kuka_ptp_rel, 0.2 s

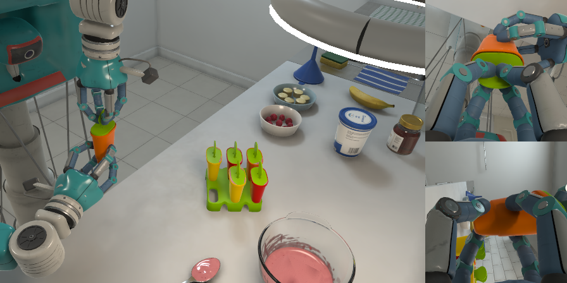R joints 37 25 -36 73 139 -77 -46, 422 -39 138, -33 93 14, 71 15 69, 29, tips 0 -17 122, 22 0 123, 0 25 123, -19 0 122. L joints 121 24 -104 83 131 -67 -135, 421 -26 219, -5 -6 -100, 92 -39 -2, 1, tips 0 7 122, 8 0 122, 0 -7 122, -8 0 122. Torso joints 536. Camera 889 -396 602, -42 68 -60, 82 56 7

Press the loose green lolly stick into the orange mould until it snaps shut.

R: GRIP(13.8)
L: PTP_REL {A1 0.18, A2 0.34, A3 0.38, A4 -0.31, A5 0.15, A6 -0.75, A7 -0.27}
L: GRIP(0.0)
L: SET_index({index_x -0.6, index_y 0.0, index_z -1.0})
L: SET_ring({ring_x 0.1, ring_y 0.0, ring_z 0.9})
